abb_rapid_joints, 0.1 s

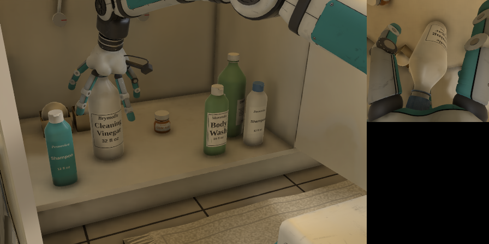R joints -20 61 45 0 56 -72, 816 282 298, 30 11 -95, -5 99 10, 158, tips 0 -89 147, 113 -37 129, 53 72 147, -52 72 147, -112 -37 130. Torso joints 6. Camera -116 456 657, 83 -36 -42, -39 -92 1
MoveAbsJ [-20.5,61.0,45.0,0.0,55.5,-71.8], vmax, fine, tool0;
g_MoveTo 158.1;
Set_thumb [0.0,-88.9,146.6];
Set_index [113.1,-36.7,129.0];
Set_middle [52.5,72.4,146.7];
Set_ring [-52.4,72.0,146.7];
Set_little [-112.3,-36.6,129.6];
Set_torso [5.8];

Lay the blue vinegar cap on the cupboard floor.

MoveAbsJ [-20.5,55.7,54.1,0.2,50.5,-71.8], vmax, fine, tool0;
Set_thumb [0.0,-86.1,147.5];
Set_index [112.8,-36.5,129.3];
Set_middle [51.1,70.6,147.5];
Set_ring [-51.5,70.5,147.6];
Set_little [-113.1,-36.5,128.8];
